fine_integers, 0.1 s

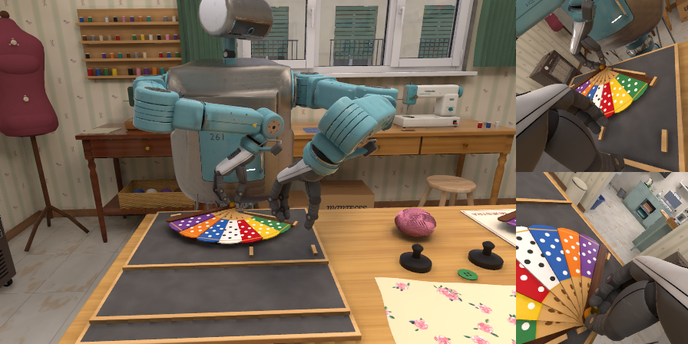R 312 1 57, 0 0 -100, 20 -98 0, 10, tips 16 34 124, 24 58 125, 6 58 126. L 538 140 105, 1 0 -100, 72 70 1, 42, tips 15 -18 124, 21 -75 125, 4 -75 125. Base. Camera 1112 49 385, -95 3 -30, 3 100 -1
31201,62,5693,31251,3145,39,979,1555,3365,12434,2385,5845,12537,607,5844,12584,53850,14049,10470,12205,28856,62,4178,1492,-1844,12431,2139,-7502,12543,361,-7542,12493,0,0,0

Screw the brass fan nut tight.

31307,64,5489,31116,-4237,35,0,1555,4165,12234,2287,5443,12333,579,5208,12321,53882,14047,10447,12207,28860,58,4207,1505,-1854,12433,2136,-7509,12540,364,-7549,12489,-2,-9,0
